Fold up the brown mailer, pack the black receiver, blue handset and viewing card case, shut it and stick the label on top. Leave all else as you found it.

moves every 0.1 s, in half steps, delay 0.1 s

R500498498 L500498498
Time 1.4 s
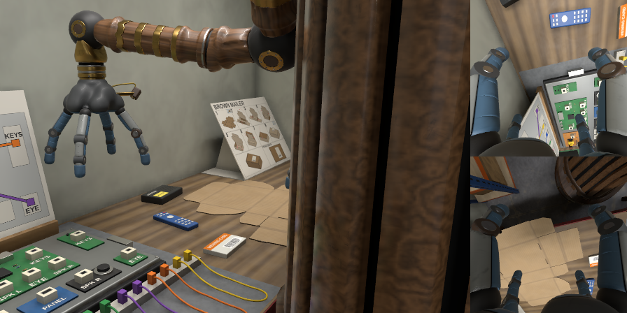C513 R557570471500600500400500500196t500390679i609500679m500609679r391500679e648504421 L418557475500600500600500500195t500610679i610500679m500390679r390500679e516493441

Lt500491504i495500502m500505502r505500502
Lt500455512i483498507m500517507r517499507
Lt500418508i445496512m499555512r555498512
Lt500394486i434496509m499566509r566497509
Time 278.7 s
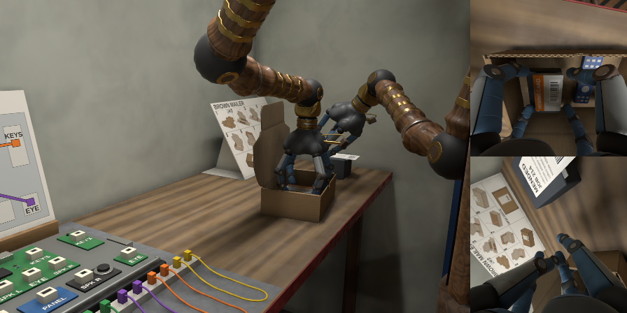C513 R573570583452576545463529412000t500526662i532505689m499535690r468504690e614549452 L550593540500600501537501407105t500560679i565501679m499436679r439500678e489500457

L488482463t500496501i495499500m501506500r504500501
L488494460t500496500i495500500m500506499r504500500e472504483
L487496462499502502500t500495500i495500500m500506500r506500500
L487498462i495500500m500505500
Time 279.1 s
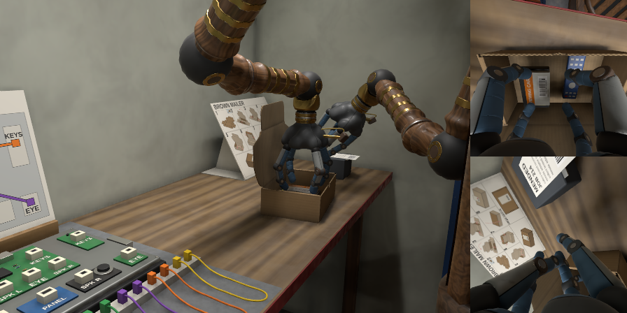C513 R573569583452576545463529412000t500526662i532505689m499535690r468504690e614549452 L548588533500600501537501407094t500556679i558500679m500443679r443500679e482500453

L488500460t500495500i495500500m500505500r505500500
L489504459498500499500i495500500m500505500r504500500
L488508460t500496499i496500499m500504499r504500499
L489524469t500487496i482500495m500518495r518500495
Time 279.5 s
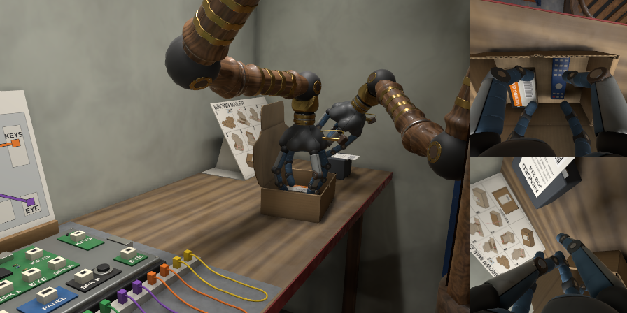C513 R573569583452576545463529412000t500526662i532505689m499535690r468504690e614549453 L545589524500600500536500407082t500550679i552500679m500449679r449500679e476503447

L493540479500502500500t500499500i499500500m500501500r501500500
L497546490i502500501m500497501r497500501e508512493
L499542494e512508501
L500524497r497500501
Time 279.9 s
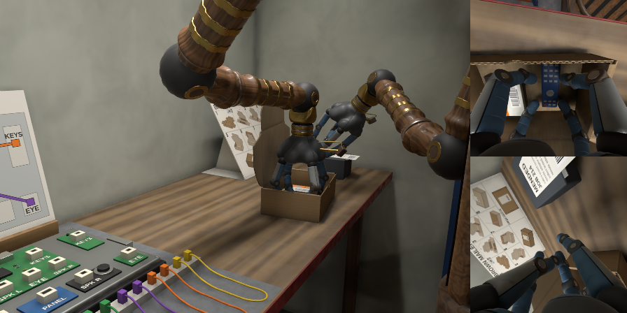C513 R573569583452576545463529412000t500526662i532505689m499535690r468504690e614549453 L544596520500600500535500406072t500546678i547500678m500454678r455500678e475507443

hold
Lt500498501i499500501m500501501r501500501
Lt500493501i494500501m500506501r507500501
Lt500488500i489500500m500511500r511500500
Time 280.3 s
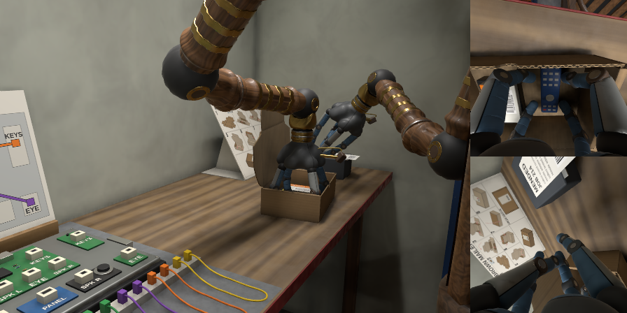C513 R573569583452576545463529412000t500526662i532505689m499535690r468504690e614549453 L544599520500600500535500406075t500547679i548500678m500453678r453500679e476507443

Lt500493499i489500500m500511500r507500500
Lt500493499i494500500m500506500r506500500
Lt500493497i493500497m500507497r508499497
Lt500480491i476500488m500524488r527499487
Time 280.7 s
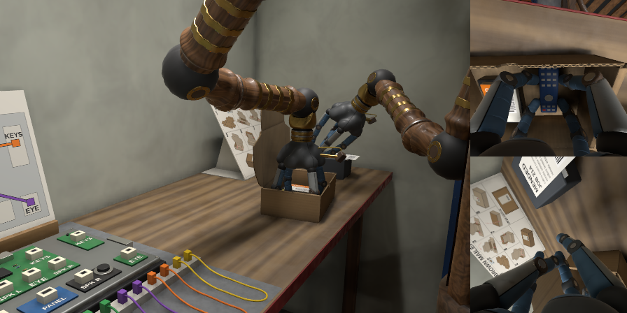C513 R573569583452576545463529412000t500526662i532505689m499535690r468504690e614549453 L544599520500600500535500406060t500540680i540500680m500460680r460501679e476507443

Lt500471486i462501479m500538479r539499478
Lt500469484i458503475m498541476r542498475
L494496501t500472484i458509474m493538477r537492478
L489492504t500479488i467515481m490530483r526485486
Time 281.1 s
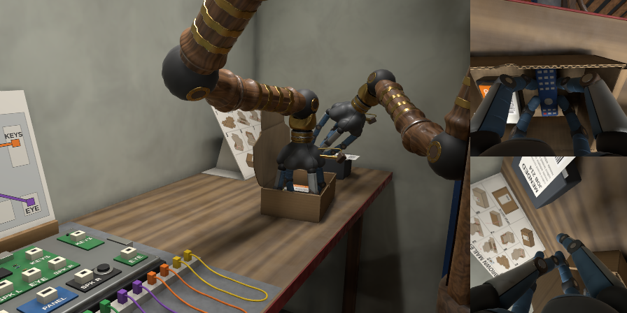C513 R573570583452576545463529412000t500526662i532505689m499535690r468504690e614549453 L544600520500600500535500406043t500531676i534491676m507469675r472509674e476508443

L486496505t500482490i470517484m489526486r521483489
L489502504t500486493i475513488m495521490r518487492
L493502502t500494498i490504497m497508497r507496497
Lt500500499i500499500m500501500r501500500
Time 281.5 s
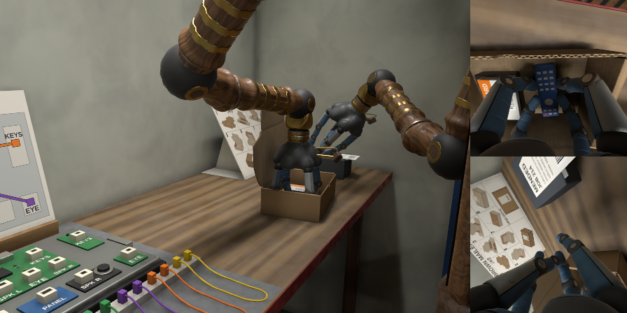C513 R573569583452576545463529412000t500526662i532505689m499535690r468504690e614549453 L541600521500600500535500406043t500532676i534491676m507469675r472509674e475507443

Lt500501499i500500499m500500499r500500499
Lt500501499i501501499m500499499r499499499
Lt500501500i501501499m499499499r498499499
Lt500505501i505502501m498495501r494498501
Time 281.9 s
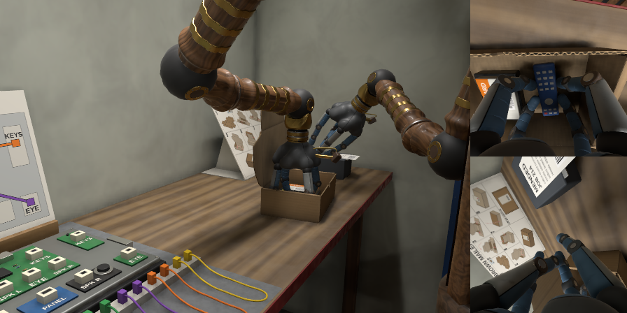C513 R573569583452576545463529412000t500526662i532505689m499535690r468504690e614549453 L541600521500600500535500406048t500534676i536489676m507467676r471511674e475507443

Lt500511502i510505502m495489502r486495503
Lt500513503i512509503m494488503r485492505
Lt500512502i511507502m496492502r490493503
Lt500510502i509508502r496495502
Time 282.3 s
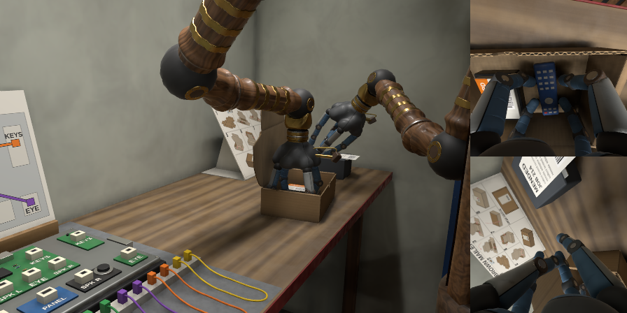C513 R573569583452576545463529412000t500526662i532505689m499535690r468504690e614549453 L541599521500600500535500406065t500542678i544495678m503457677r458505677e475507443

Lt500507501i507507501m499499501r498497501
Lt500501500i500502500m499501500r501498500
Lt500488497i484499496m499514496r514499496
Lt500476492i468498488m499529488r529500488
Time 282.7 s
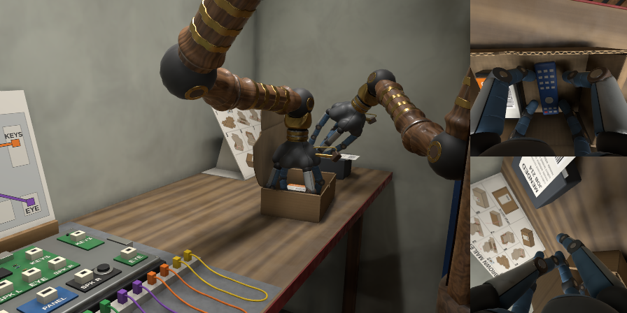C513 R573569583452576545463529412000t500526662i532505689m499535690r468504690e614549453 L541599521500600500536500407077t500551679i550502679m501454679r455500678e475507443

L500498497t500471487i460499480m500537480r538500480
L504476495t500507503i509501504m498488504r489498503
L506454495t500512504i515504506m495483506r484495505
L504462495t500513505i518505507m494480507r481494506
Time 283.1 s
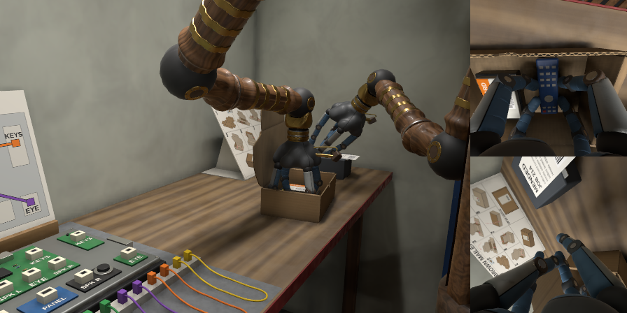C513 R573570583452576545463529412000t500526662i532505689m499535690r468504690e614549453 L541598521500600500535500407051t500538675i534494674m505467674r466506675e475507443

L501486496t500505502i508503502m497491502r491497502
L501498496t500499500i500501500m500501500r500499500
Lt500497499i497500499m501504499r504500499
L500502497t500499499i499499499m501502499r502501499
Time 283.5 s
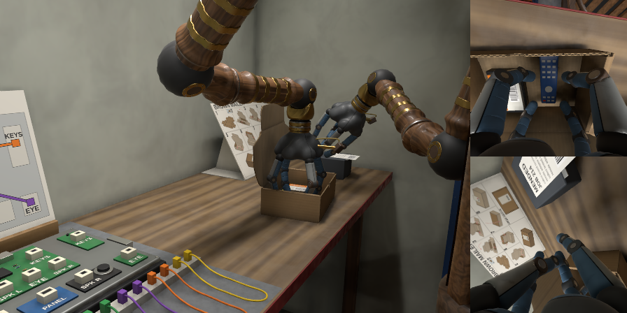C513 R573569583452576545463529412000t500526662i532505689m499535690r468504690e614549453 L542593521500600500535500406079t500549680i549501680m499450680r450499680e474506443

L502512497
L505524494t500502500i502500500m500498500r498500500
L507530491t500502500i502500500m500498500
L508526493t500502500
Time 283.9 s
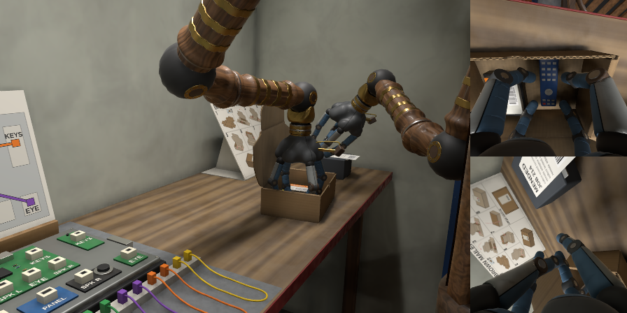C513 R573569583452576545463529412000t500526662i532505689m499535690r468504690e614549453 L543596520500600500536500407076t500548679i548500679m500452679r452500679e475507443

L504514495
L501504496t500499500i499500500m501501500r501500500
Lt500493500i494500500m501507500r507500500
Lt500488500i488500500m501512500r512500500
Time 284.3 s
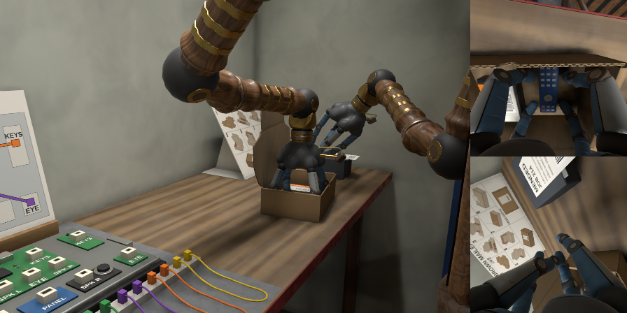C513 R573569583452576545463529412000t500526662i532505689m499535690r468504690e614549453 L543599520500600500536500407079t500549679i549500679m499451679r451500679e476508443

Lt500498500i498500500m500502500r502500500
Lt500485494i478500492m500521492r522500492
Lt500473488i462500481m500538481r538500481
Lt500467483i455500474m500545473r545500474
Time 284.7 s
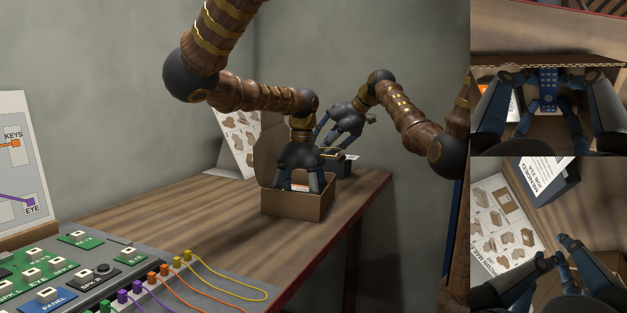C513 R573570583452576545463529412000t500526662i532505689m499535690r468504690e614549453 L544599520500600500535500407060t500540678i539500678m500461678r460500678e476508443

L494500501500504500500i461507477m494538477r539495477
L485500503500508500500t500474486i469514482m491531482r532490481
L485498503500508500500t500488494i488505494m496513494r515493493
L492498501t500501501i504503502m499497501r499497501
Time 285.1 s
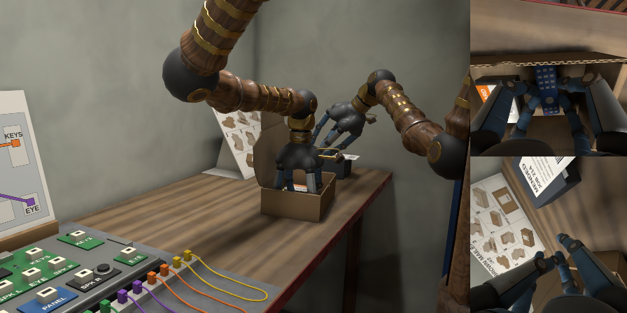C513 R573569583452576545463529412000t500526662i532505689m499535690r468504690e614549453 L542600520500600500533500405040t500533676i525486672m509474673r471511674e476508443

Lt500502501i505503502m499497501r498497501
Lt500502500i504504501m498497500r498498500
Lt500503500i504504501m498497501r498498500
Lt500504500i504503500m498497500r497498500
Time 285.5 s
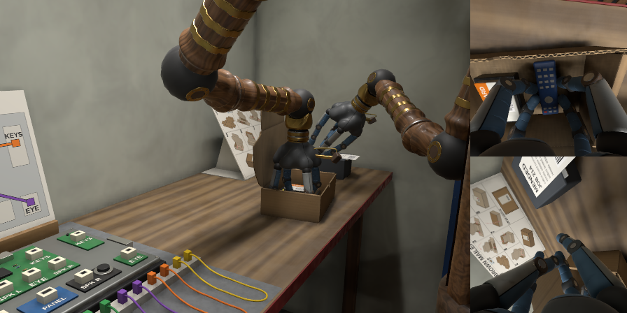C513 R573569583452576545463529412000t500526662i532505689m499535690r468504690e614549453 L541600521500600500531500405046t500535677i530486674m510470674r469510674e475508443

Lt500511501i513505503m496487503r487496503
Lt500513502i517506504m493485504r483495504
Lt500513503i513510504m494488504r487493504
Lt500510502i506504502m495492502r493495502
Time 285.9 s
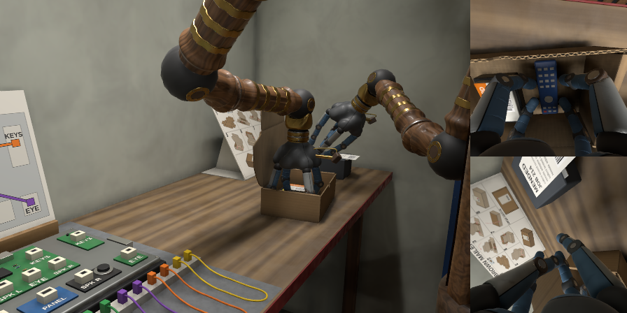C513 R573569583452576545463529412000t500526662i532505689m499535690r468504690e614549453 L541600521500600500531500405065t500544677i542492676m505459676r458506677e475508443

Lt500510502i506505502m496491502r493495502
Lt500508501i506505501m497491502r493496501
L501502496502498501500t500509500i509505501m498489501r491496501
Lt500506500i508503501m500490501
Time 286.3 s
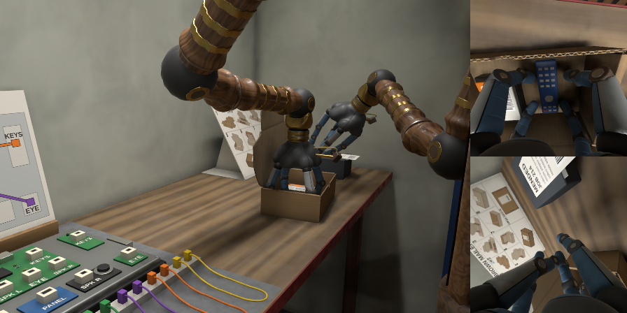C513 R573569583452576545463529412000t500526662i532505689m499535690r468504690e614549453 L541599521500600500531500405083t500555679i549499679m499452678r451500679e475507443

L501504496500498500500t500507500i509501501m500488501r491499501
Li510500501m501489501r491500501
L501504496501498498500t500505499i511500500m501488500r491500500
L501504496500496500500t500505499i511500500m502489500r490501500
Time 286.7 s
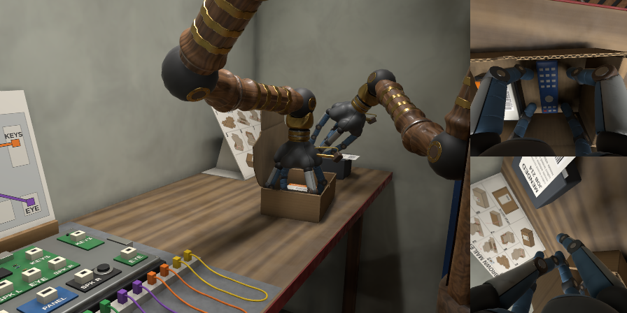C513 R573569583452576545463529412000t500526662i532505689m499535690r468504690e614549453 L542599521500600500533500406099t500562679i556502679m498443679r443498679e476508443

Li508499500m502491500r491501500
L502502494500498500500t500499500i500498500m501501500r502502500
Lt500486498i480498497m501521496r522501496
Lt500473494i462499489m500540489r540501488
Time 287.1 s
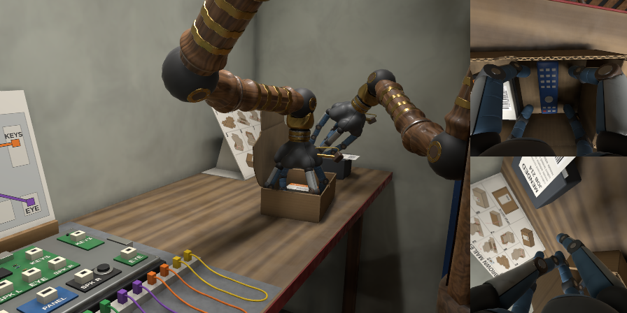C513 R573570583452576545463529412000t500526662i532505689m499535690r468504690e614549453 L542599521500600500535500407111t500565678i563501678m500435679r436499679e476508443

Lt500464488i451500479m500550479r547500479
Lt500509503i516500504m500485504r483500504
Lt500521506i531502509m496470508r470497508
Lt500523506i537504509m495464509r465495508
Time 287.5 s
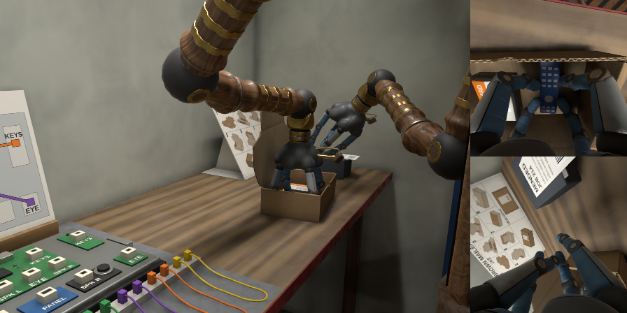C513 R573569583452576545463529412000t500526662i532505689m499535690r468504690e614549453 L542599520500600500536500407057t500543674i533497671m504466671r465503672e476508442

Lt500509501i514501502m499486502r487499502
Lt500500499i507500501m500500499r496500500
Lt500497499m500505499
L503504500t500497500r501500500
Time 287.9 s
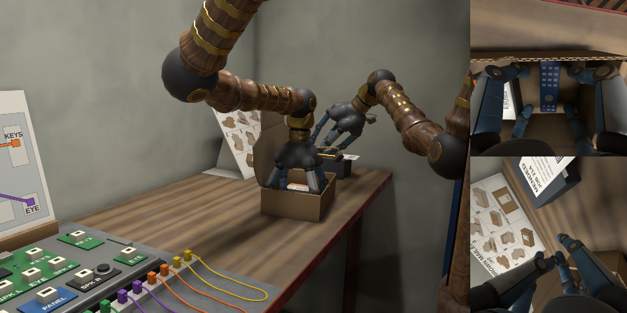C513 R573569583452576545463529412000t500526662i532505689m499535690r468504690e614549453 L542599520500600500536500407106t500562679i562501679m500436679r436500679e476508442

Li502499500r502500500e502496507
L501502498500500500500i502499500r503500500
L501502498i501499500r504500500
Lr505500500
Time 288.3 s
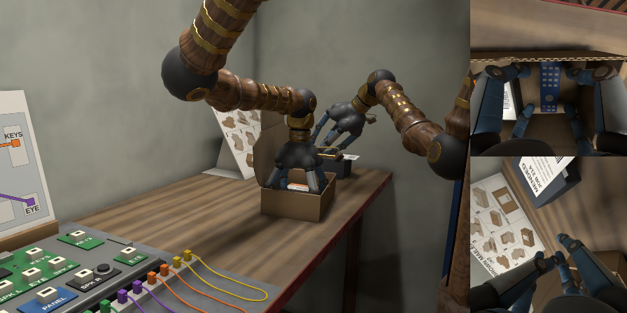C513 R573569583452576545463529412000t500526662i532505689m499535690r468504690e613549453 L542599521500600500536500407100t500559679i562501679m500440679r435500679e476508443

Li500498501r506500500
Lm501500500r506500499
Lr505500499
L500488497i500498500
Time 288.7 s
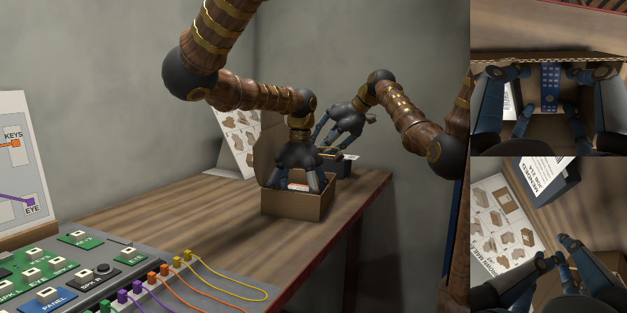C513 R573569583452576545463529412000t500526662i532505689m499535690r468504690e613549453 L542599521500600500535500406100t500559679i561500679m500440679r440500679e476508443

L502464497r499500500
L504438498i499500500
L502426497i499501500e483470512
L510426487505506504500e482468514
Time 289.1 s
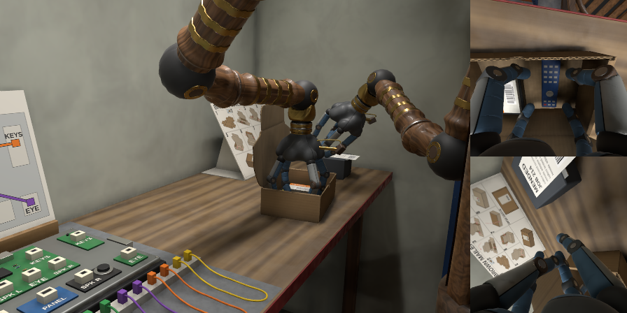C513 R573570583452576545463529412000t500526662i532505689m499535690r468504690e613549453 L543592520500600500535500406100t500559679i561499679m500440679r441500678e474506443

L521430476509518507500e484472511
L533444465516528512500e487476510
Rm500498499 L540464458522536517500
L542478452524540521500
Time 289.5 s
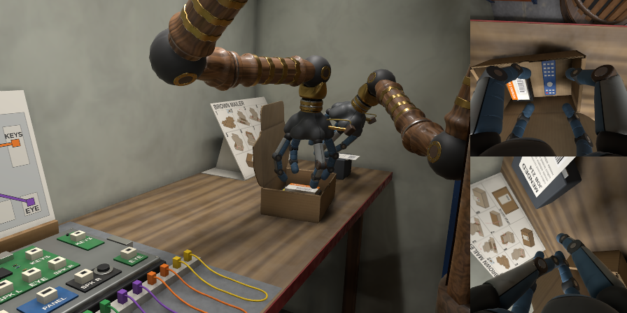C513 R573569583452576545463529412000t500526662i532505689m499535690r468504690e614549453 L547577516495599509523510403100t500559679i560500679m500440679r441500678e470500445

Rm500498500 L541482454524542521500
Rt500502499m500498500 L541486454524542518500e504478518
L541488451524540518500e506476522
Rt500501499 L541488451525540520500e513478525
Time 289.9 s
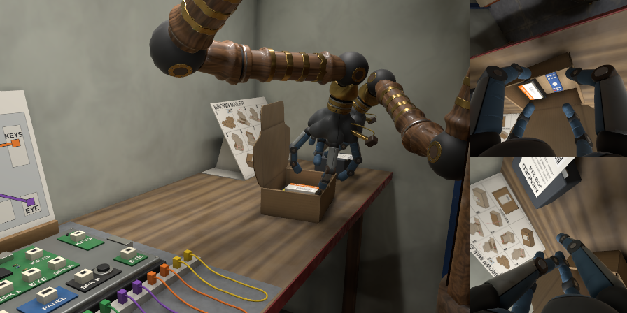C513 R573569583452576545463529412000t500526662i532505689m499536690r468504690e614549453 L556573507486594531489529405100t500559679i560500679m500440679r441500678e470496448

Rt500503497 L540488452525542520500e518478526
L530490465517530514500e514482521
Rt500502498 L512494484506512505500
hold
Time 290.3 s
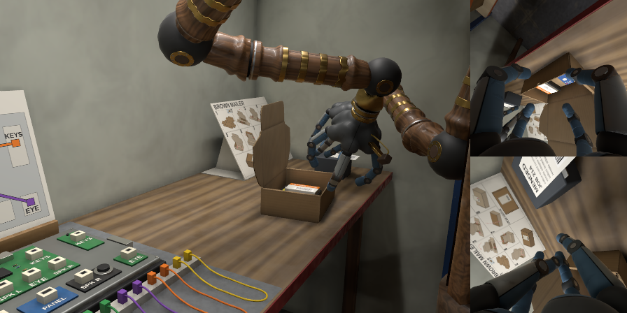C513 R573569583452576545463529412000t500527661i532505689m499536690r468504690e614549453 L564570499486585551459542419100t500559679i560500679m500440679r441500678e473491454

Rt500501499
Rt500501499
hold
Rt500501499m500497499
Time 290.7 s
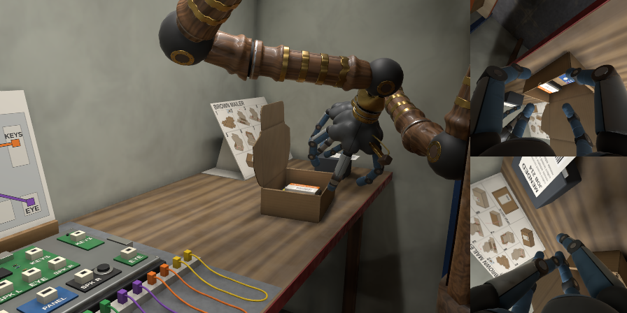C513 R573569583452576545463529412000t500527661i532505689m499536690r468504690e613549453 L565570499486585551458542419100t500559679i560500679m500440679r441500678e473491454

Rt500500499 L498500496
hold
Rt500505495m500499500 L498500496
Rt500503497m500498500
Rt500504497m500498500
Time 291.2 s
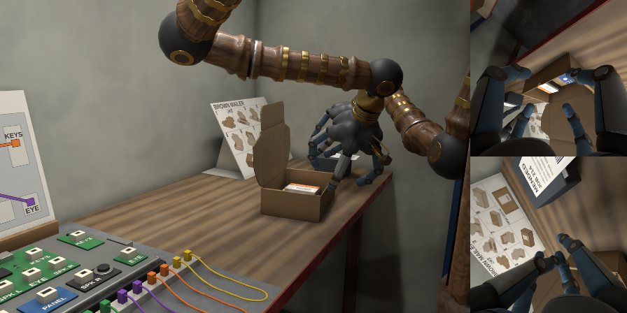C513 R573569583452576545463529412000t500527660i532505689m499536690r468504690e614549453 L564570498486585551458541419100t500559679i560500679m500440679r441500678e473491454

Rt500503498 Lt500499500m500501500r500500501
Rt500503498 Lt500485503i494500503m499504504r503500504
Rt500500499 Lt500459503i489498507m499514508r514498508
Rt500501499 Lt500437493i478496509m499521509r521497509
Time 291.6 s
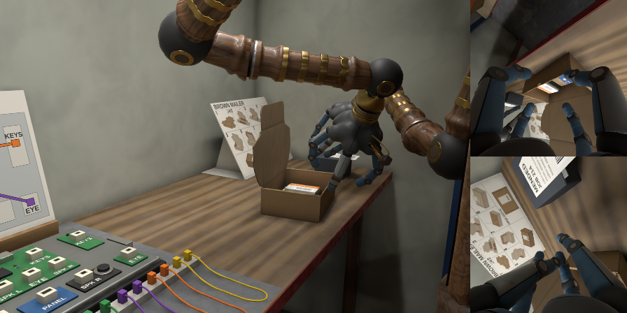C513 R573569583452576545463529412000t500528661i532505689m499537691r468504690e614549453 L564570498486585551458541419088t500549681i558500681m500442682r442500682e473491454

Rt500500499 Lt500432478i477496507m499525506r524497506
Rt500499500 Lt500453478i484497503m500517502
Rm500497499 Lt500478486i493499500m500510500
Rt500502498 Lt500492493i494499499m500505500
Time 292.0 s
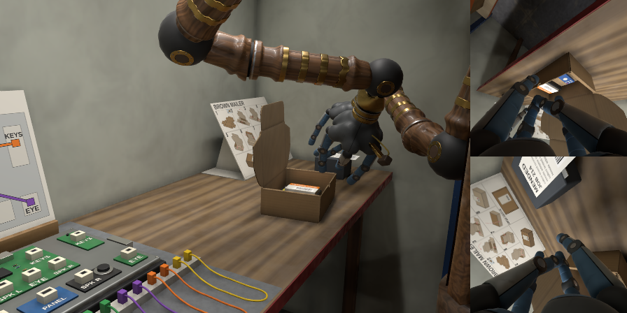C513 R573569583452576545463529412000t500526661i532505689m499535690r468504690e614549453 L564570498486585551458541419000t500475663i537495690m499465690r465497690e473491454

Lt500496497m500502500r502500500
Li497500500m500504499
Lt500497498m500504499
Rt500502499e499492502 L500500497e501496498
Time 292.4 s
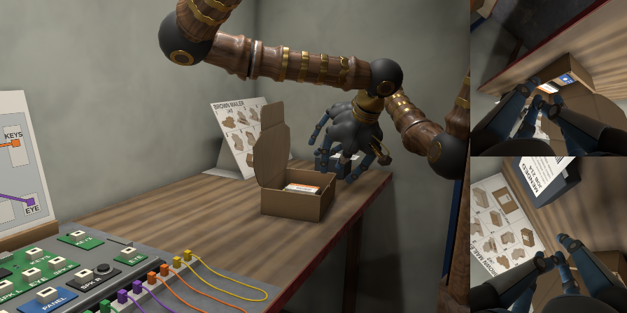C513 R573569583452576545463529412000t500527660i532505689m499535690r468504690e614549453 L564570498486585551458541419000t500473662i533495690m499465690r467497690e473491454

Rt500503499m500498500e501486498 Lt500499499e501492498
R500500497t500502499e504482498 Le502490497
Rt500501499e505480496 Lt500497497e502488497
Rt500502498m500496499e505476496 Le501482496
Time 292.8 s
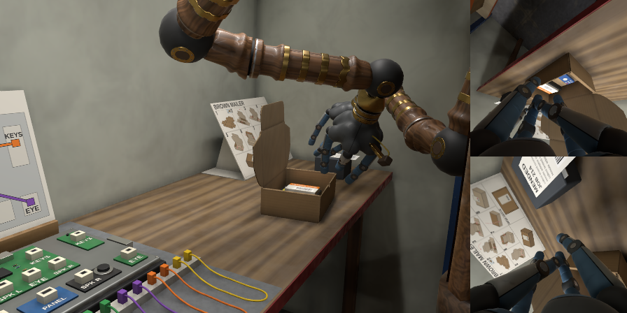C513 R573570583452576545463529412000t500527661i532505689m499537691r468504690e615547452 L565570498486585551458541419000t500474662i532495690m499465690r468497690e473489454

Rt500502498e506472495 L498500499e504482495
Rt500501499e508468496 Le505480494
Re509466495 Lt500498498m500503499e505480494
Re509464495 Le503476492
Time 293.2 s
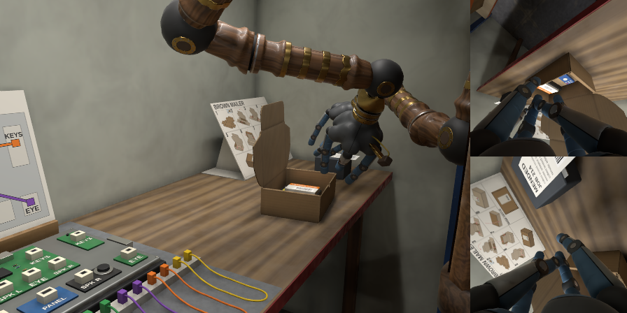C513 R573570583452576545463529412000t500527661i532505689m499536690r468504690e617541451 L564570498486585551458541419000t500473661i532495690m499465690r468497690e474485453

Re508462496 Le506476492
Rt500500499e507460498 Lt500499499m500502500e506476492
Re505460496 Le506476492
Re504460498 Le506476492
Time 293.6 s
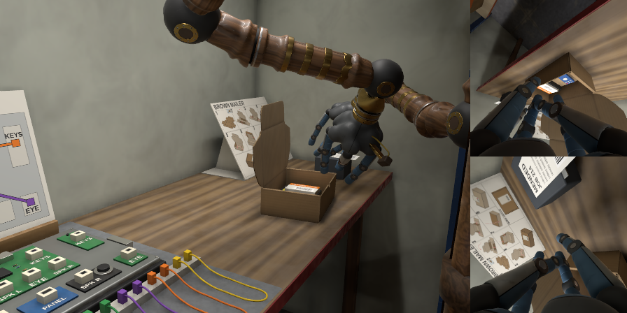C513 R573570583452576545463529412000t500527661i532505689m499535690r468504690e620532449 L564570498486585551458541419000t500474662i532495690m499464690r468497690e476480451

Rt500502498e503460500 Lt500499499m500503499e508476493
Re500460500 Le508476493
Re500460500 L500498497t500499499e508476493
Re497460500 Lt500496496e508476493
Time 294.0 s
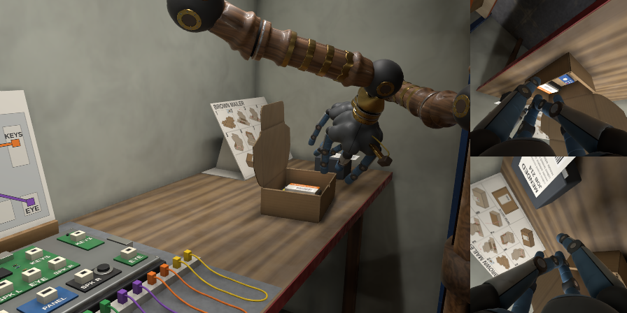C513 R573570583452576545463529412000t500527660i532505689m499535690r468504690e622524449 L564570498486585551458541419000t500474662i532495690m499465690r468497690e478475450

Re496460502 Le509476495
Re496460502 Lt500496496e509476495
Re493460502 Lt500496496e511476493
Re492464504 Lm500502500e509478495
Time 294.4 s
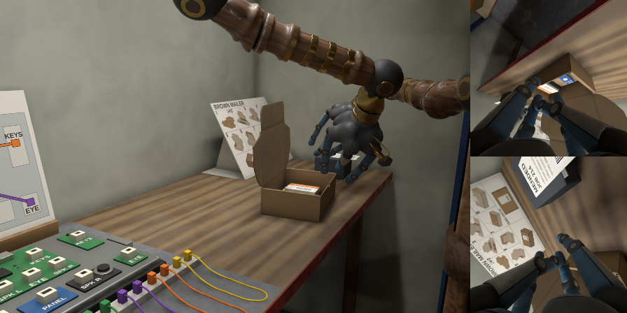C513 R573570583452576545463529412000t500527660i532505689m499535690r468504690e623515448 L565570498486585551458541419000t500472660i532495690m499465690r468497690e480470448

Re492472504 L500496497e506482495
R500496497e492480504 Lm500502500e504488495
R500494497e492484504 Lm500504499e502490497
Re492488504
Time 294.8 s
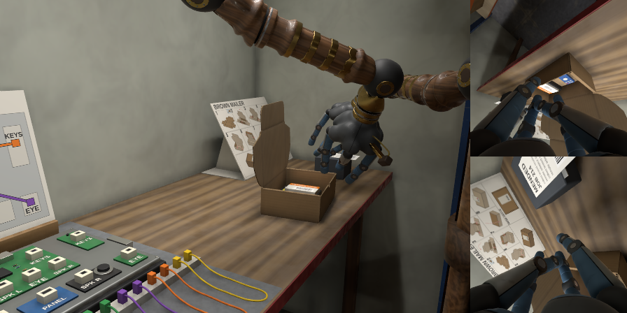C513 R573570583452576545463529412000t500527660i532505689m499535690r468504690e622509449 L565570498486585551458541419000t500472660i532495690m499463691r468497690e482466447

hold
Lm500503499
Lm500502499
Lm500501500
Rt500502499 Lm500501500
Lm500499500
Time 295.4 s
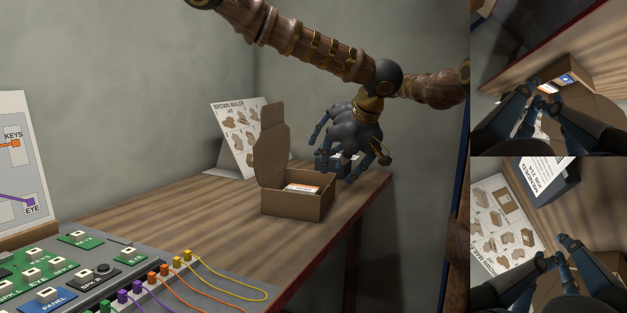C513 R573570583452576545463529412000t500527660i532505689m499535690r468504690e622507449 L565570498486585551458541419000t500472659i532495690m499464690r468497690e482465447

R493486489498498503500 Lm500501500
R474456472493494509500t500501499 L500502497t500500499
R460432456491492515500 L500506497502500501500
R456424453488490519500 L498508496t500498498m500503500
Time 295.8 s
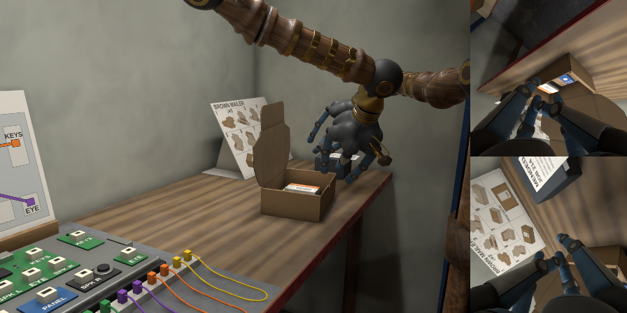C513 R570565581449575542464525410000t500527661i532505689m499535690r468504690e624507448 L565571498486585551458541419000t500471659i532495690m499462691r468497690e482465447

R456424453488488519500t500503497 L500508497t500499500m500504499
R454424454488488519500 L500508497t500498499m500505499
R454424454485488519500t500503497 L500508497m500505499
R456424453485488519500t500503497m500498500 L500508497t500499499
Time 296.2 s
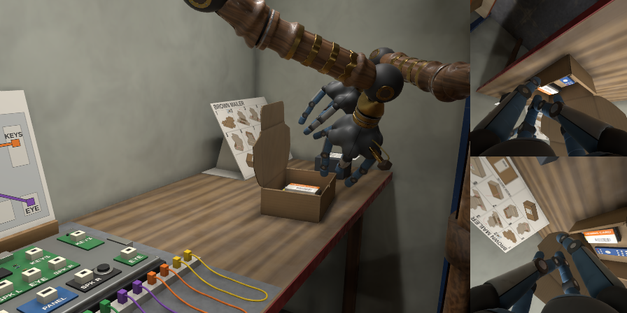C513 R560549570437571531468513406000t500528660i532505689m499536690r468504690e627508446 L565573498486585551458542420000t500472660i532495690m499464690r468497690e483466446

R454424454487488520500 L500508497
R453424453487488520500t500503497m500497499 L500506497m500505499
R454424452488488519500 L500506497m500504499
R456426453488488519500 L498508496
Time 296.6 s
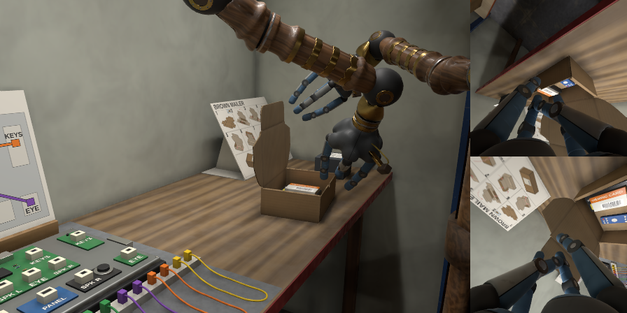C513 R549532560425563519475499403000t500528660i532505689m499537691r468504690e626508447 L565575498486585551458542420000t500472660i532495690m499463691r468497690e484467446

R454426454487488520500m500499500 L498508496t500500499
R454424454485488519500m500499500 L498508499m500503499
R461436459488490516500m500499500 L498506499t500497497
R478466476 Lt500498499m500502500
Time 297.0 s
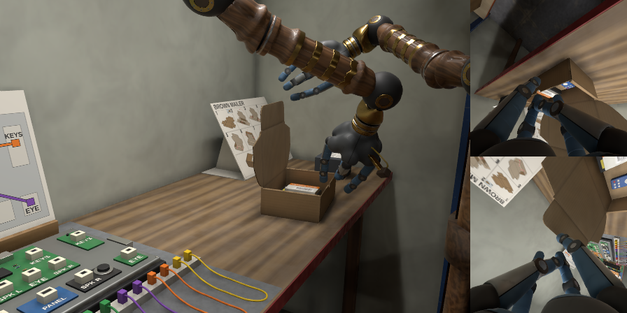C513 R539516550416554507484487402000t500528659i532505689m499537690r468504690e623507448 L564577498486585551458542420000t500473660i532495690m499465690r468497690e484468445

Lt500499500m500501500
R501496498 Lm500501500
Lm500503499
R489500501 L501502498
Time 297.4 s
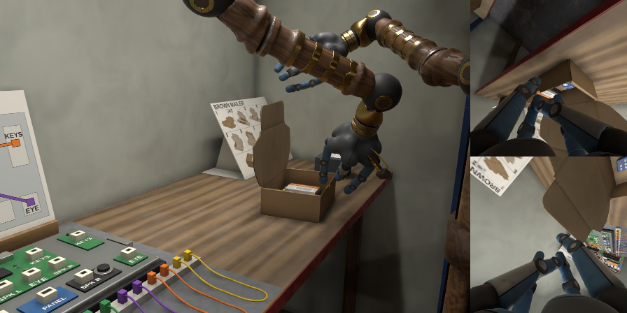C513 R537512547414551504486484402000t500528659i532505689m499537690r468504690e622507448 L564577498486585551458542420000t500472660i532495690m499463690r468497690e484469445

R467508510e457492510 L500510497m500502499e508498503
R453512514e445490513 L499516494
R455514513 L498518496
R468516508 L501518496
